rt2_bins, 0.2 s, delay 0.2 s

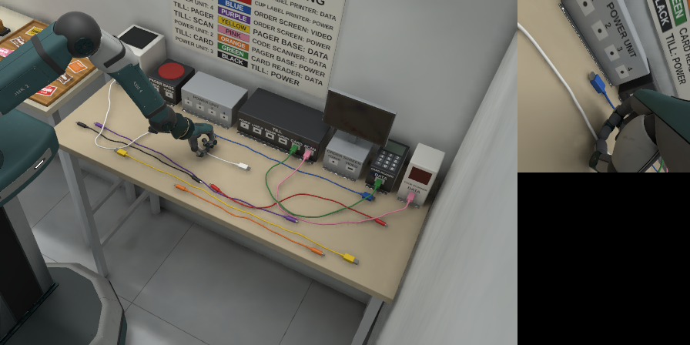R 386 515 853, 35 -1 -94, 15 99 5, 0, tips 18 37 108, 19 51 109, 7 44 64. Base. Camera 1001 -460 2039, -28 61 -74, 88 47 6

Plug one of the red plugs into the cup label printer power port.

0 128 128 128 128 128 128 145 127 125 127 128 128 128 128 128 128 128 128 128
